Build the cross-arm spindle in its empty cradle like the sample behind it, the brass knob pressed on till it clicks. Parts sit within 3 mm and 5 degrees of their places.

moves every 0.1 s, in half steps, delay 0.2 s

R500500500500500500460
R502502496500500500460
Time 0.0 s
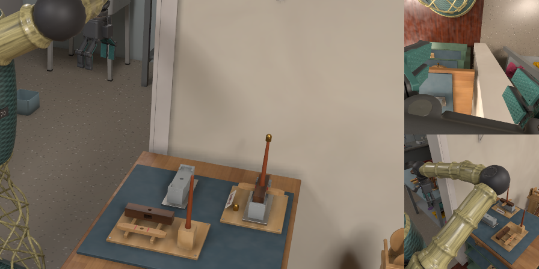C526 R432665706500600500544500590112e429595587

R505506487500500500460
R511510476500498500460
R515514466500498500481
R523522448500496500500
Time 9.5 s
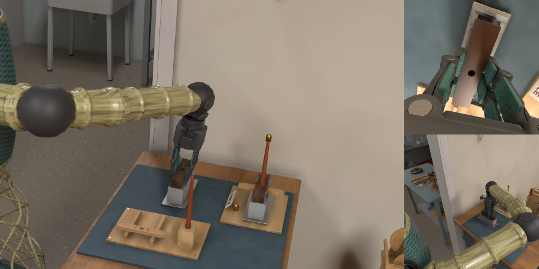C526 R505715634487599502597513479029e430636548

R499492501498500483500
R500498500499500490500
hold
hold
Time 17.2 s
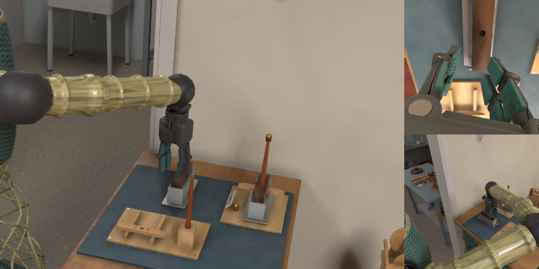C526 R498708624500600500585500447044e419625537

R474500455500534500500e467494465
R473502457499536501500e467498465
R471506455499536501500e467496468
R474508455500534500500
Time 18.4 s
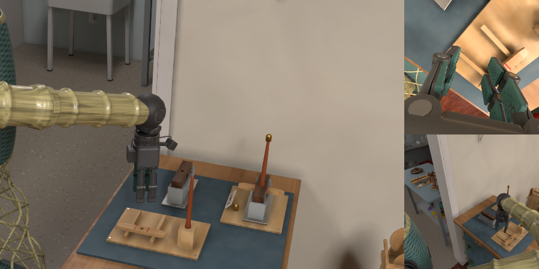C526 R480712594500600500520500402044e396621515

R474520455500534500500
R474518458500532500500
R478516468499526501500
R485512478499520501500
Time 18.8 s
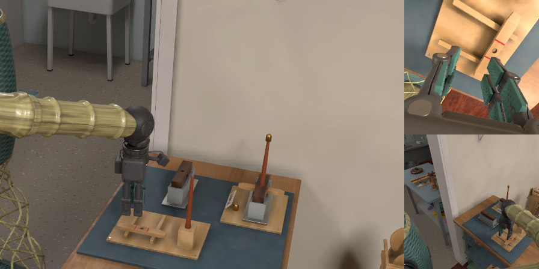C526 R474716585500600500493501400044e388621509

R493506490e493510493
R499502496500502500500e494506494
Re499502499
hold
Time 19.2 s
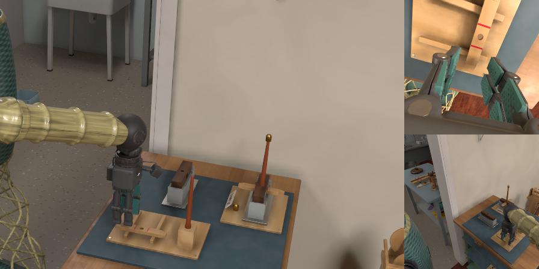C526 R471719580500600500479500402044e384622506

hold
R501502501
R501512501
R501526501500502500500
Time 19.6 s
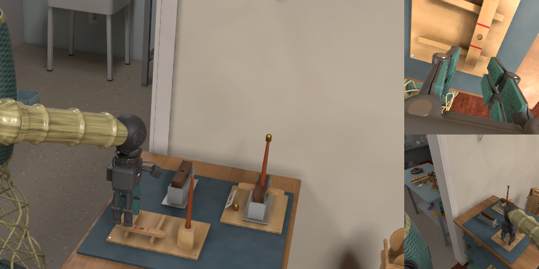C526 R471719579500600500479500402044e383623506

R500532500
R500530500
R500520500
R501510501
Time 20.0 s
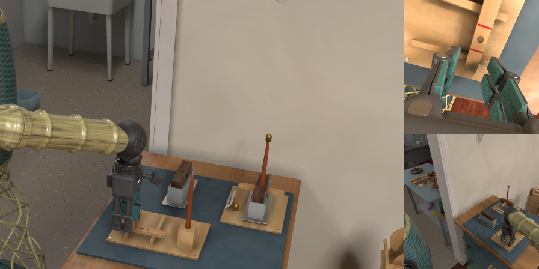C526 R471724579500600500478500403044e385624506

hold
hold
R499500501500500500465
hold
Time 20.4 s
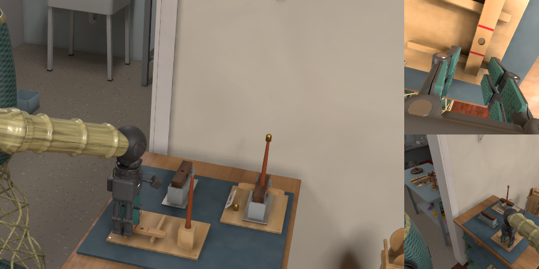C526 R471726579500600500478500403044e386626506

R500500500
hold
hold
hold
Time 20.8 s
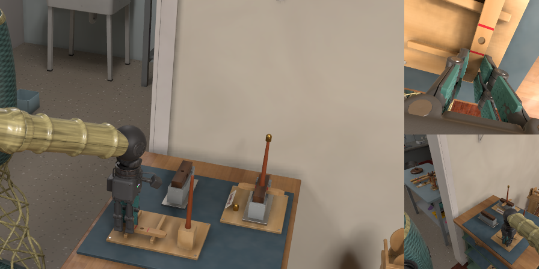C526 R471726579500600500478500403019e386626506

R495480510
R491464525
R479466556
R468480585
R466488601e540484534
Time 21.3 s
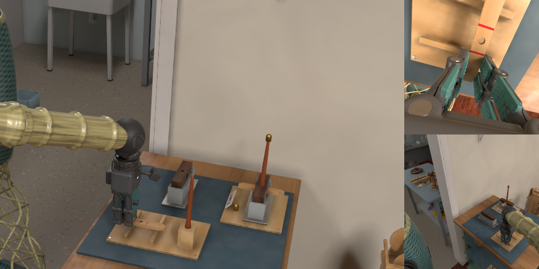C526 R469722583500600500478500403019e385623507

R470490605e547486538
R480490607e557486548
R494488607
R508490608
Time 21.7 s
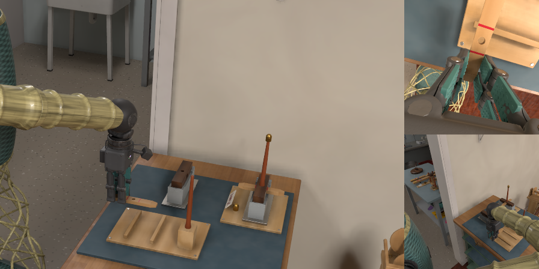C526 R462719605500600500478500403019e393619514

R521488607
R533490604
R538492596e565506571
R539500573e552512558
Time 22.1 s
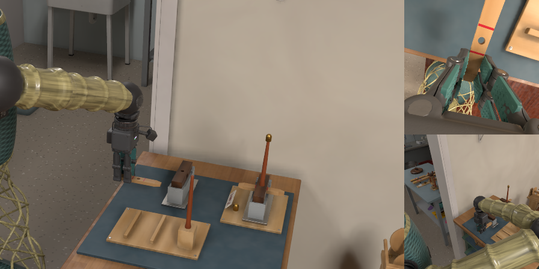C526 R465716629500600500478499403019e408615529

R534508548
R519506523
hold
hold
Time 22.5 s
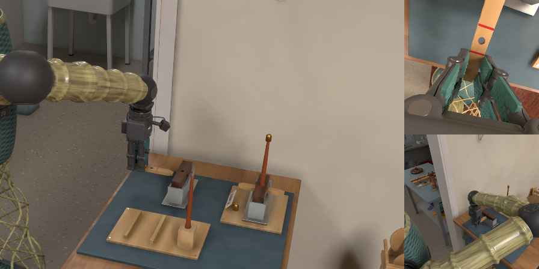C526 R473717643499600500478500403019e420616543

hold
hold
hold
R509500497
R517502495500498500500
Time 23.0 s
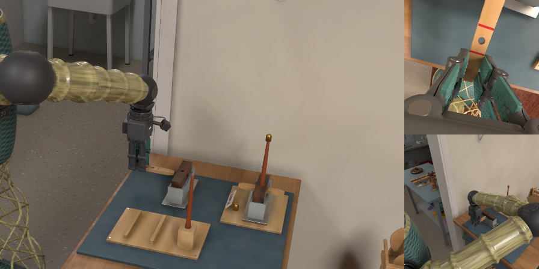C526 R473717643500600500478500403019e421617544

R520502495
R518500496
R518498496
R520500495
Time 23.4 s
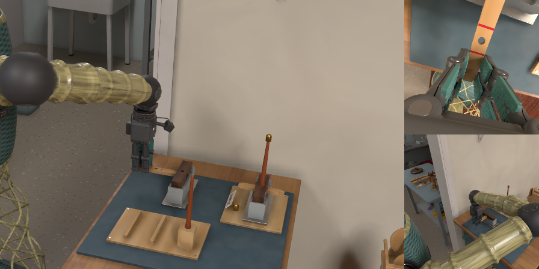C526 R476717642500600500478500402019e421618544

R526500495
R533500494
R537500492
R537500492
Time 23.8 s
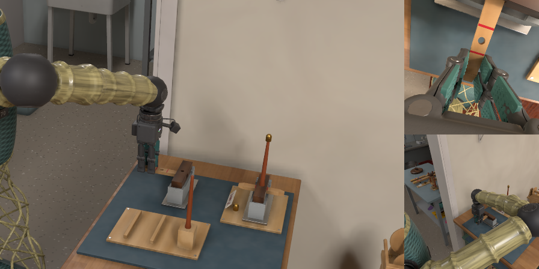C526 R481717641500600500478500402019e422619545

R537500490
R537500490
R534500492
R528498495
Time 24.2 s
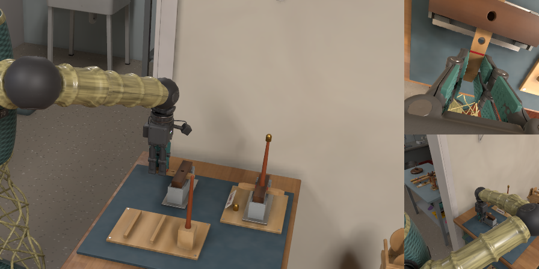C526 R489717639500600500478500402019e424620546

R516498496
R504500499
hold
hold
